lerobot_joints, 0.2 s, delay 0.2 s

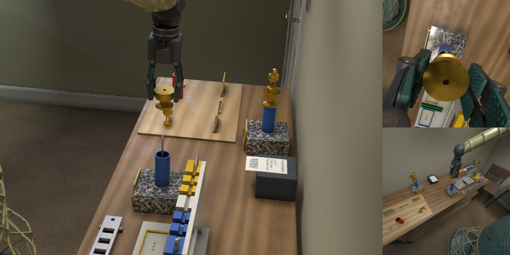R joints 155 53 17 123 114 62 -24, 590 -372 308, 0 1 -100, 91 -42 -1, 51. Torso joints 733. Camera 192 -1682 940, 30 83 -47, 95 -32 4
{"j1.pos": 154.5, "j2.pos": 52.8, "j3.pos": 17.0, "j4.pos": 122.5, "j5.pos": 113.9, "j6.pos": 62.3, "j7.pos": -24.4, "grip.pos": 45, "t1.pos": 732.9}

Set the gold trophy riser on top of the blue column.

{"j1.pos": 158.5, "j2.pos": 55.7, "j3.pos": 14.0, "j4.pos": 122.5, "j5.pos": 113.1, "j6.pos": 65.3, "j7.pos": -26.8, "grip.pos": 38, "t1.pos": 732.9}
